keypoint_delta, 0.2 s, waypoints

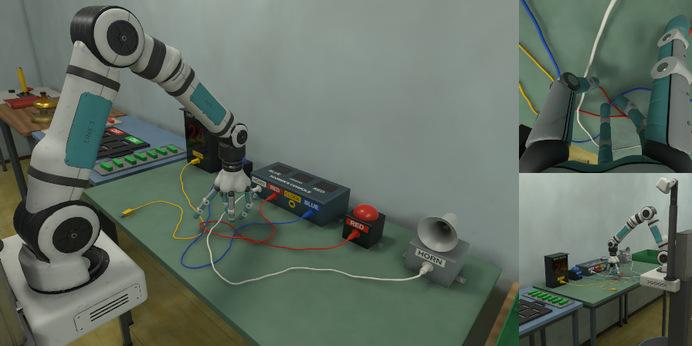R -71 541 906, 0 100 -1, 57 0 -82, 36, tips 0 -29 148, 107 -35 134, 15 20 148, -15 20 148, -106 -34 135. Base. Camera 582, 1 41 91, 100 -2 0

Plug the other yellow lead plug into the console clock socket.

R499494499492501513509501488t500495499i504499496m505507498r495507498l493498494
